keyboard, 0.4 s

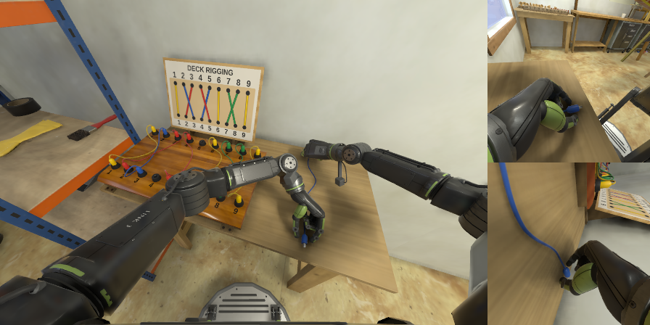R 299 507 536, 20 71 67, -96 0 29, 15, tips 15 26 124, 15 68 125, 6 43 74, -10 40 66, -22 39 59. L 183 506 181, -20 73 -65, -95 0 30, 15, tips 15 -25 124, 15 -68 126, 6 -44 74, -10 -40 66, -21 -39 59. Base. Head 0 46. Camera 520, 0 72 69, 100 0 0

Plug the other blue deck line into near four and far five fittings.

R> f1 x3 thumb -1 4 0 index 0 -3 0 L> f1 x5 thumb 0 -5 0 index 0 5 0
